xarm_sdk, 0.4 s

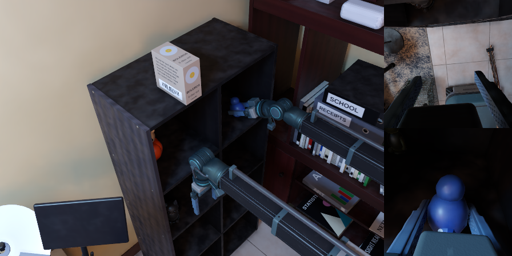R 938 -187 970, 87 1 -50, 1 -100 0, 55. L 763 170 850, -1 -1 -100, 0 -100 1, 80. Camera 191 676 1964, 56 -46 -69, -68 -73 -7
right.set_servo_cartesian([938.4, -186.9, 970.0, -179.8, -60.3, 0.5])
right.set_gripper_position(580)
left.set_servo_cartesian([763.4, 170.0, 849.9, 179.5, 0.3, 0.0])
left.set_gripper_position(850)

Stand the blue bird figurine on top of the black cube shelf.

right.set_servo_cartesian([935.4, -187.0, 988.7, -179.2, -65.2, -0.1])
right.set_gripper_position(507)
left.set_servo_cartesian([763.5, 170.0, 849.4, 179.5, 0.3, 0.0])
